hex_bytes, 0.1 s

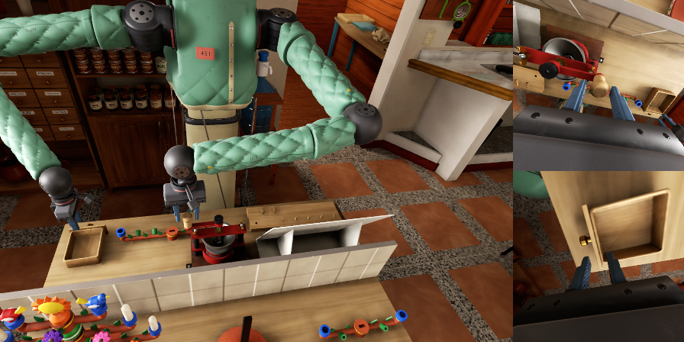R -577 891 688, 0 100 0, 24 0 -97, 30. L -149 697 587, 0 100 0, -97 0 -24, 43. Base. Camera 975, 6 65 76, 100 -9 0

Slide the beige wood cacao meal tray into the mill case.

800800800800800800BA87F080A7B08047FC7E49B9800800800
